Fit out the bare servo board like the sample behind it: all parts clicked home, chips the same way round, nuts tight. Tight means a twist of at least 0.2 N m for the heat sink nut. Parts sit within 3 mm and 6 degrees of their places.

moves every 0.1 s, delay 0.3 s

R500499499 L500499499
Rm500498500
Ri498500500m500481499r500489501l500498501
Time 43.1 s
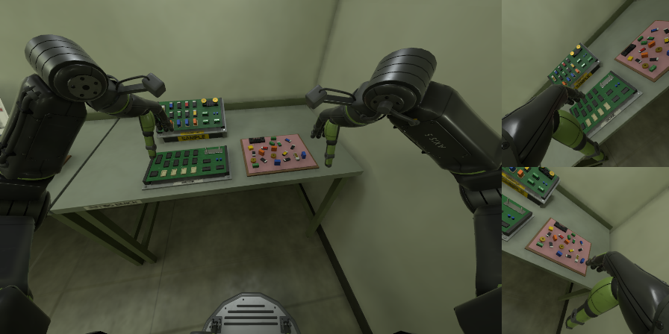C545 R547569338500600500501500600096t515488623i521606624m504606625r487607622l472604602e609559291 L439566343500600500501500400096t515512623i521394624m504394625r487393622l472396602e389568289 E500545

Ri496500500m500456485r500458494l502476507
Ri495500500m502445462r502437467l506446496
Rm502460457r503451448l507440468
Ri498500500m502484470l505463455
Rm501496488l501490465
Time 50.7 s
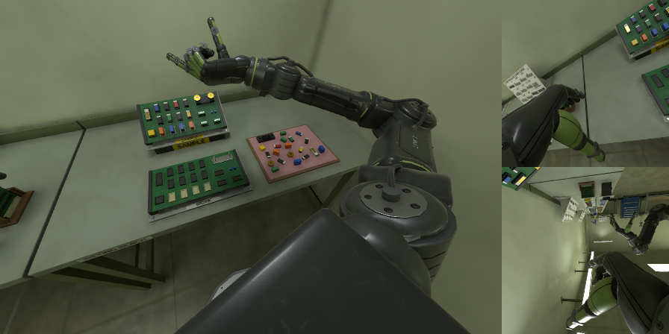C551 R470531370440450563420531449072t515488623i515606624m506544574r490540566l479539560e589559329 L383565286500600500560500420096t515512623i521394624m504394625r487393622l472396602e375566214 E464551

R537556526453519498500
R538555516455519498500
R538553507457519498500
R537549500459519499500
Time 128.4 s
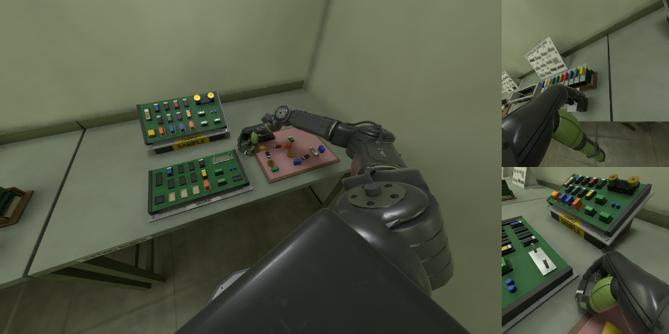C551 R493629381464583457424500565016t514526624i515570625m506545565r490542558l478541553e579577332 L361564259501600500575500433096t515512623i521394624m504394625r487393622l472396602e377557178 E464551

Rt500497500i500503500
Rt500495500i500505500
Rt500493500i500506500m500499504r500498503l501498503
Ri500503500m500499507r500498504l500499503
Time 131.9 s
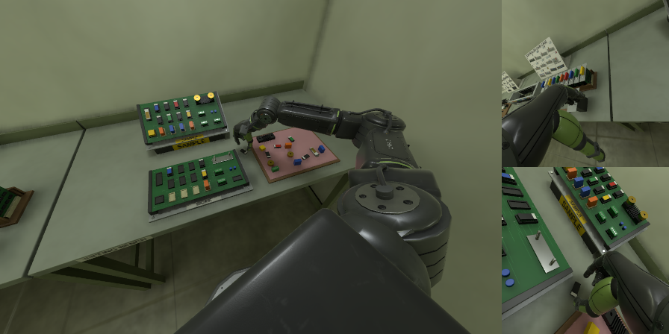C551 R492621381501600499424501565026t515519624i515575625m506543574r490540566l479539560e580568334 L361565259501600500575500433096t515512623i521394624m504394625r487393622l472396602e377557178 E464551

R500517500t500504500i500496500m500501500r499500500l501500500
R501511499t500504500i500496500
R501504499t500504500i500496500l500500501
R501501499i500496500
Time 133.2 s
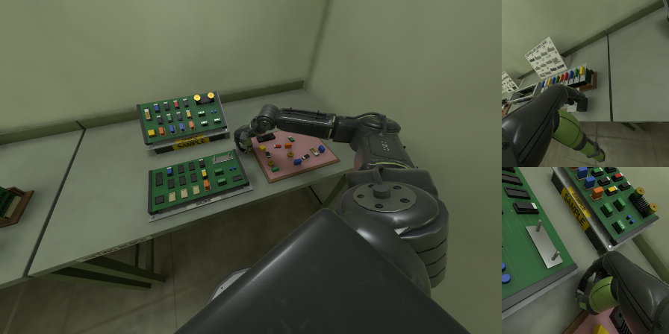C551 R492625381500600499423501564015t515526624i516568625m507544572r490540564l479539558e580570334 L361565259501600500575500433096t515512623i521394624m504394625r487393622l472396602e377557178 E464551

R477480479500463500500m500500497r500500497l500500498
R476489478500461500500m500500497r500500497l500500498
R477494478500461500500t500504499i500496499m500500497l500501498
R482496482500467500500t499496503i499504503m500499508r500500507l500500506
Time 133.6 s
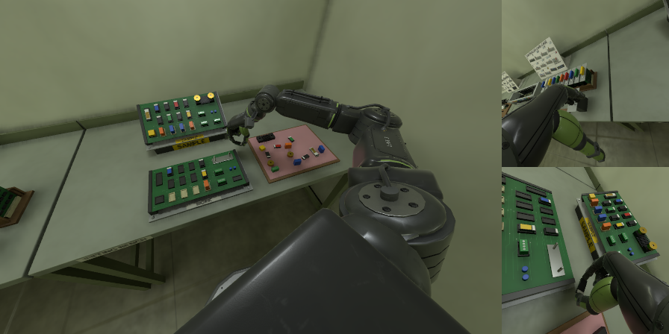C551 R485612375501600500403501525005t516533622i517561623m507544568r491540560l479539555e575567337 L361565259501600500575500433096t515512623i521394624m504394625r487393622l472396602e377557178 E464551

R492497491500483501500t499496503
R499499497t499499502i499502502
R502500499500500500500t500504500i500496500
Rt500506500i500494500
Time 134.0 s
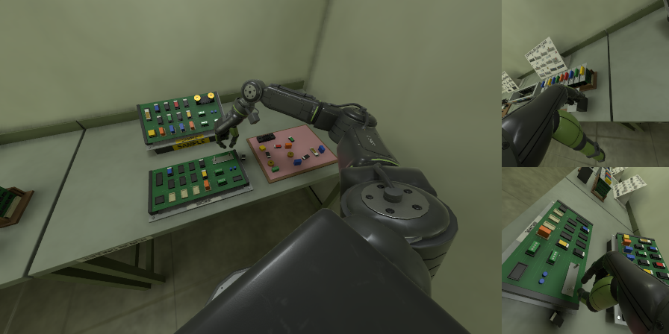C551 R477611368501600500402501481005t515533624i516563625m507543573r491540564l479539558e566569340 L361565259501600500575500433096t515512623i521394624m504394625r487393622l472396602e378557178 E464551

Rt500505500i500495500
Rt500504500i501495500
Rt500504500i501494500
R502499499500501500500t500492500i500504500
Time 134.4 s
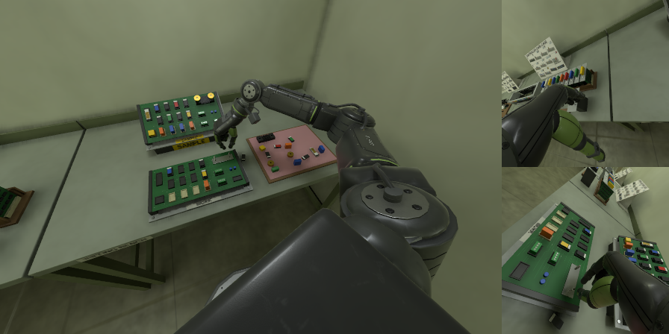C551 R477611368501600500402501481000t515538624i516557626m507543575r491540566l479539560e566569341 L361565259501600500575500433096t515512623i521394624m504394625r487393622l472396602e377557178 E464551

R504499500500507500500t500480500i499519499
R508499502500514500500
R511499503500523500500
R513499503500530500500
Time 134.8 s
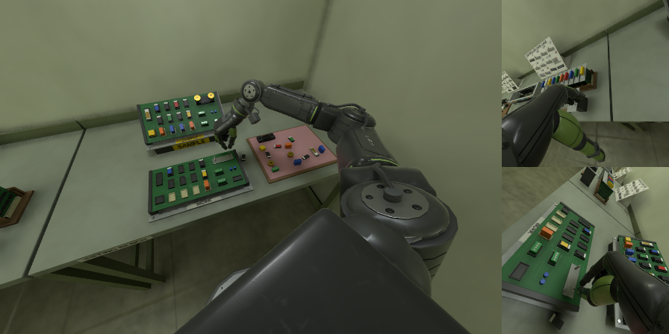C551 R478611368501600500401501488012t515527625i516566626m507543575r491540566l479539560e567569340 L361565259501600500575500433096t515512623i521394624m504394625r487393622l472396602e377557178 E464551

R513499503500534500500
R513499503500536500500
R512499503500537500500
R511500503500537500500
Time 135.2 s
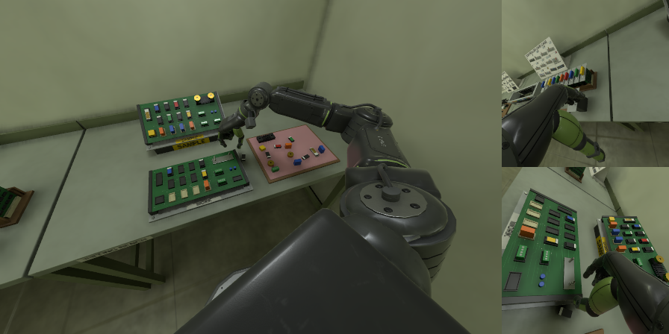C551 R483611370501600500404501527024t515520624i515574625m507543575r491540566l479539560e576567337 L361565259501600500575500433096t515512623i521394624m504394625r487393622l472396602e377557178 E464551

R511502503500537500500
R511504503500537500500
R510506502500537500500
R508508502500536500500e484508506
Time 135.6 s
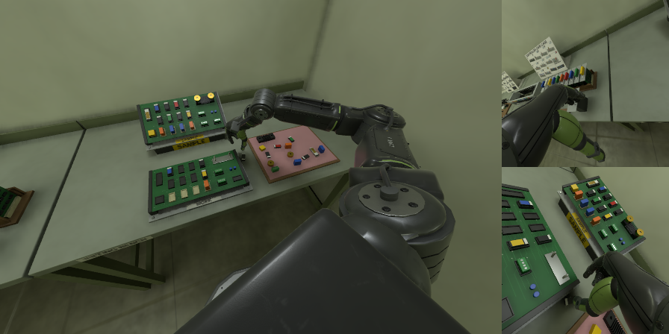C551 R489612372500600499438501578024t515520624i515574625m507543575r491540566l479539560e579567335 L361565259501600500575500433096t515512623i521394624m504394625r487393622l472396602e377557178 E464551

R506511501500535499500e481510507
R505513501500531499500e479513506
R503516500500520499500e485512503
R502517499500509499500e492508501
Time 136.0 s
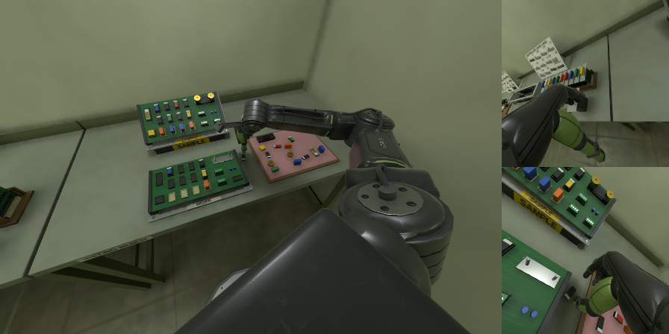C551 R491615373500600499481501598024t515520624i515574625m507543575r491540566l479539560e573570337 L361565259501600500575500433096t515512623i521394624m504394625r487393622l472396602e377557178 E464551

R501510499500503500500
R501503500500501500500
hold
R500499499
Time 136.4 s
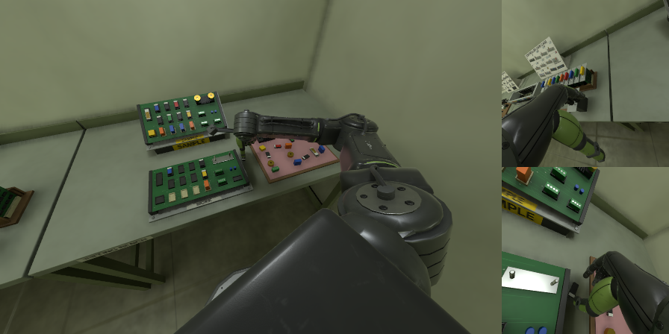C551 R492622373500600499500501600024t515520624i515574625m507543575r491540566l479539560e569574338 L361565259501600500575500433096t515512623i521394624m504394625r487393622l472396602e377557178 E464551

R500501499
R500508499
R500515499t500502500
R501517500t500507499i500496500m500500498r500500499l500500499
